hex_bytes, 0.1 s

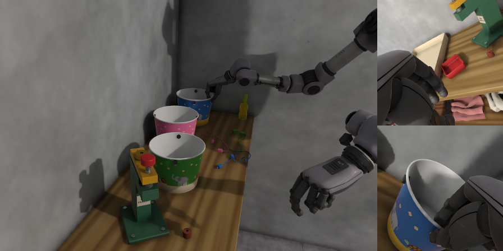R 133 494 1419, -14 99 8, -87 -16 46, 0, tips 15 41 125, 21 53 125, 5 52 126, -11 40 65, -27 38 59. L 281 435 541, -15 99 -4, 96 16 22, 26, tips 15 -27 124, 22 -68 125, 5 -67 125, -11 -40 66, -27 -38 59. Base. Camera 627, 2 41 91, 100 -4 0

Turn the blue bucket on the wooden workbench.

89C7F88038027D093DFE68008197F88008008008007F17FB8008017EC800800800800800800800800800BA5800800800800800800800800800800800800800800800800800800
